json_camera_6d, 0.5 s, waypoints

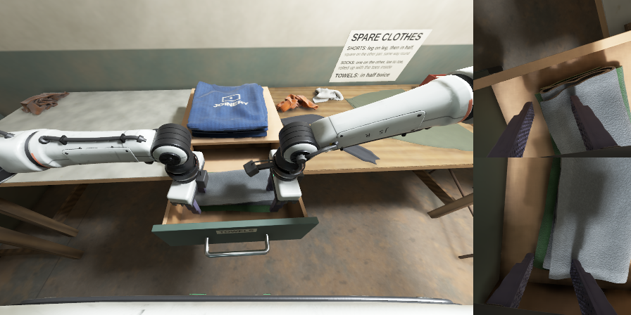R 112 129 499, 0 60 80, -4 -80 60, 58. L -117 133 494, 0 60 80, 11 -79 60, 58. Base. Head 0 49. Camera 1333, 0 -66 -75
{"right": {"position": [0.112, 0.129, 0.499], "rotation": [-0.999, 0.031, -0.024, -0.039, -0.797, 0.603], "gripper": 0.058}, "left": {"position": [-0.117, 0.133, 0.494], "rotation": [-0.994, -0.088, 0.063, 0.108, -0.791, 0.602], "gripper": 0.058}, "base": [0.000, 0.000, 0.000], "head": [-0.001, 0.850]}

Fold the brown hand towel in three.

{"right": {"position": [0.113, 0.140, 0.485], "rotation": [-0.999, 0.029, -0.026, -0.039, -0.762, 0.646], "gripper": 0.058}, "left": {"position": [-0.117, 0.145, 0.479], "rotation": [-0.994, -0.085, 0.068, 0.109, -0.761, 0.640], "gripper": 0.058}, "base": [0.000, 0.000, 0.000], "head": [-0.001, 0.850]}
